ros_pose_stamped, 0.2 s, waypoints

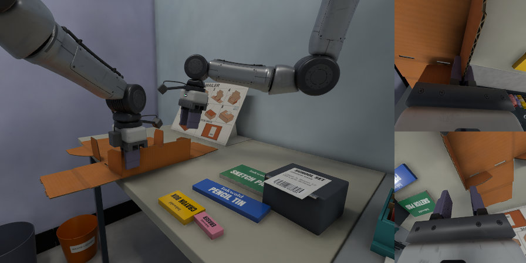R 398 -56 134, 7 15 -99, 97 -24 3, 40. L 409 142 49, 1 -1 -100, -100 0 -1, 3. Base. Camera -85 368 260, 70 -67 -23, -69 -72 1
right_pose: {position: {x: 0.3984, y: -0.0564, z: 0.1345}, orientation: {x: -0.785, y: -0.614, z: -0.074, w: 0.041}}
right_gripper: {position: 0.0396}
left_pose: {position: {x: 0.4088, y: 0.1425, z: 0.0491}, orientation: {x: -0.707, y: 0.707, z: -0.009, w: 0.001}}
left_gripper: {position: 0.0026}
base: {forward: 0.0000, left: 0.0000, turn_left: 0.000}

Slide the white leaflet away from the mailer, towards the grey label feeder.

right_pose: {position: {x: 0.3921, y: -0.0807, z: 0.1332}, orientation: {x: -0.823, y: -0.553, z: -0.116, w: 0.062}}
left_pose: {position: {x: 0.4089, y: 0.1420, z: 0.0490}, orientation: {x: -0.707, y: 0.707, z: 0.000, w: 0.002}}
left_gripper: {position: 0.0000}
